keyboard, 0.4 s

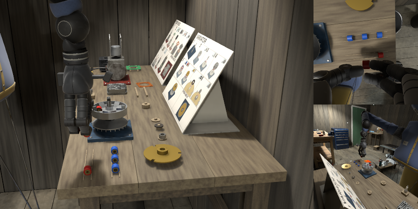R -189 357 800, 3 100 1, -2 1 -100, 4, tips 0 -16 158, 15 16 161, -15 6 159. Base. Camera 456, 0 34 94, 100 0 0

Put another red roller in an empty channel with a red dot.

> d12 r42 w53 i4 e26 x4
